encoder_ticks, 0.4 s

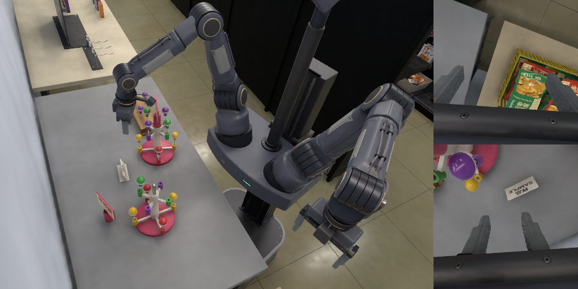R joints -22 23 -44 98 -6 57 28, 446 -347 231, 3 -4 -100, 69 72 0, 41. L joints -8 3 -23 82 -18 89 -16, 380 402 394, 0 0 -100, 0 100 0, 110. Torso joints 554. Base. Camera 857 428 1068, -54 -44 -72, -73 67 13
1795,2306,1547,3160,1984,2692,2363,41,1961,2084,1782,2986,1843,3062,1863,110,554,0,0,2048

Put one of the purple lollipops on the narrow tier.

1984,2275,1566,3173,2001,2651,2082,41,1961,2084,1782,2986,1842,3061,1863,110,554,0,0,2048
